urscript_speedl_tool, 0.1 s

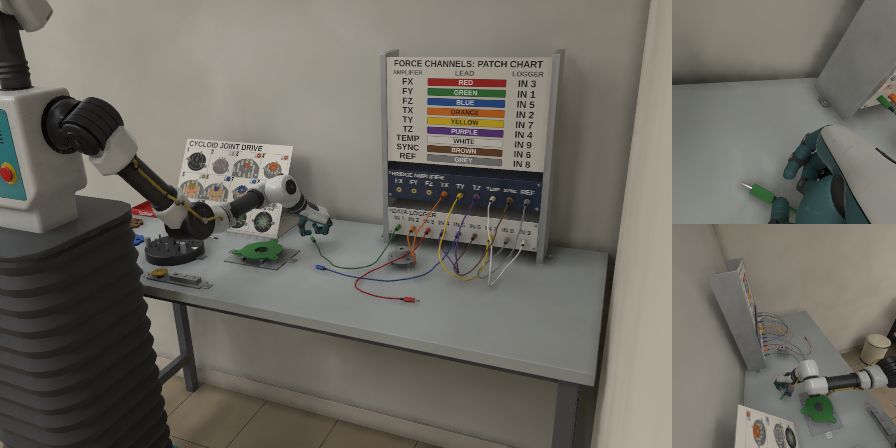R -97 710 1727, -8 97 25, 96 0 30, 10, tips 17 29 106, 18 64 108, 6 43 74, -10 40 66, -22 39 60. Base. Camera 736, -2 36 93, 100 5 0

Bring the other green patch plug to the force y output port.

speedl(in_tool([-0.022, -0.005, 0.061, -0.02, 0.00, 0.08]), a=5)
rq_move(229)
set_thumb([0.000, 0.000, 0.000])
set_index([0.000, 0.000, 0.000])
set_middle([0.000, 0.000, 0.000])
set_ring([0.000, 0.000, 0.000])
set_little([0.000, 0.000, 0.000])
set_base([0.000, 0.000, 0.00])
